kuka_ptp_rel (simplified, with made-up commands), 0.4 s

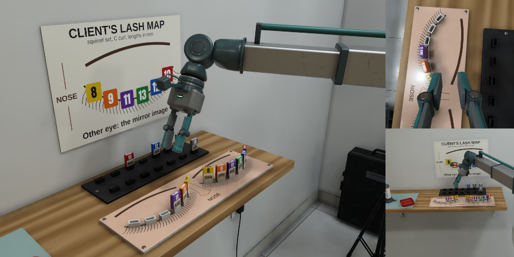R joints -30 93 194 185 28 -81 112, 759 536 123, -6 50 -86, 99 12 0, 22. Torso joints 655. Camera 215 1049 461, 63 -68 -37, -73 -68 -1

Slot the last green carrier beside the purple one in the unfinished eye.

PTP_REL {A1 5.14, A2 -0.84, A3 15.0, A4 15.2, A5 0.11, A6 -0.43, A7 -2.82}
